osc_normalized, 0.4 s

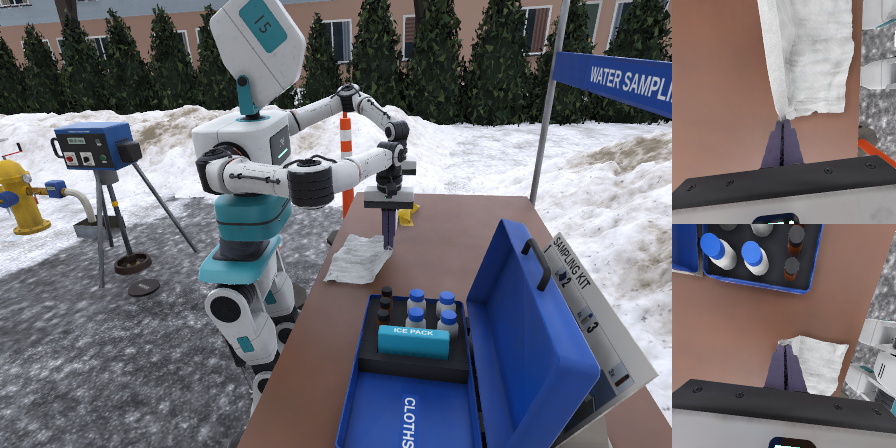R 466 -136 148, 0 0 -100, -100 6 0, 2. L 485 150 148, 0 0 -100, -100 6 0, 2. Base. Camera 479 -1127 667, -15 90 -42, 99 14 -5

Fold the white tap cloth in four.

[0.215, -0.027, -0.138, 0.000, 0.000, 0.000, 0.95, 0.217, -0.025, -0.138, 0.000, 0.000, 0.000, 0.95, 0.000, 0.000, 0.000]
